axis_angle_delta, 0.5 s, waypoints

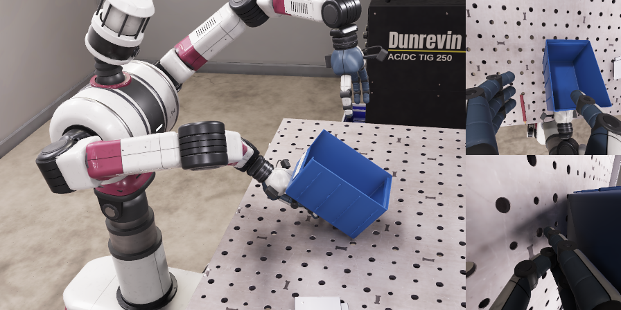R 558 76 26, 76 3 -65, 65 3 76, 0, tips 0 23 137, 23 9 156, 0 31 157, -23 9 156. L 647 188 289, 16 -12 -98, -3 -99 12, 83, tips 0 51 145, 23 -50 147, 0 -50 147, -23 -50 147. Camera 868 -1069 914, -35 78 -51, 93 36 -10

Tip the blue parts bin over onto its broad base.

right position: -9.3 -0.3 0.3; rotation: -0.07 0.99 -0.08 3.9; thumb: 0.0 0.8 -0.6; index: 0.0 0.0 0.0; middle: 0.0 -2.3 -0.4; ring: 0.0 0.0 0.0
left position: 0.9 0.2 -4.8; rotation: 0.03 -0.98 0.20 0.4; gripper: 8.9; thumb: 0.0 0.3 0.0; index: 0.0 -0.4 0.0; middle: 0.0 -0.4 0.0; ring: 0.0 -0.4 0.0
